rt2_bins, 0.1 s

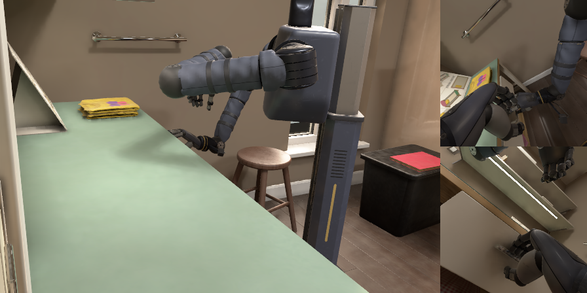R 478 -204 68, 77 48 -41, 35 22 91, 32, tips 15 23 124, 21 70 125, 4 71 126, -13 71 121, -27 73 109. L 345 -197 255, 0 -1 -100, -67 74 0, 42, tips 15 -18 125, 21 -75 125, 4 -75 125, -13 -75 122, -27 -78 109. Base. Camera 188 1356 639, 5 -94 -33, -99 -8 6

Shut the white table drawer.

0 129 129 128 128 128 128 152 128 128 128 128 128 128 128 128 128 128 128 128 128 128 128 128 128 128 128 128 128 142 128 128 128 128 128 128 128 128 128 128 128 128 128 128 128 128 128 128
